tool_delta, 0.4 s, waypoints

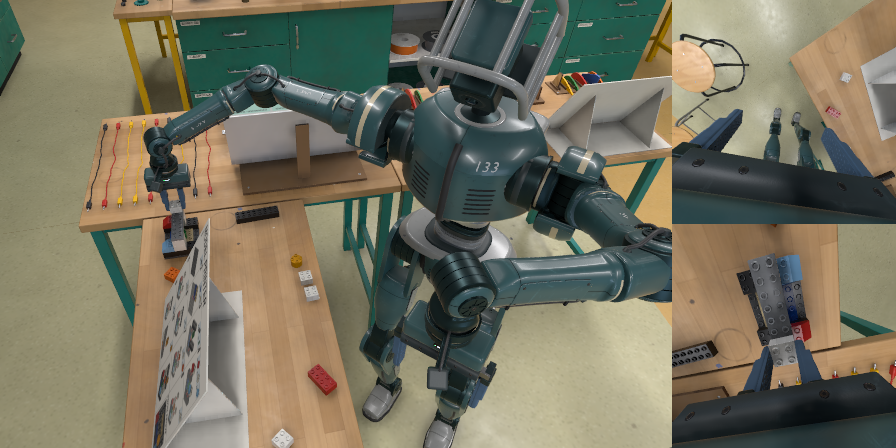R -436 947 1064, 0 100 0, -98 0 -21, 31. L 153 673 385, 0 100 0, -84 0 55, 110. Base. Camera 1044, 1 69 72, 100 -1 0

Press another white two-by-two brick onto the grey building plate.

R500500506500501500469 L500500500 B500500500
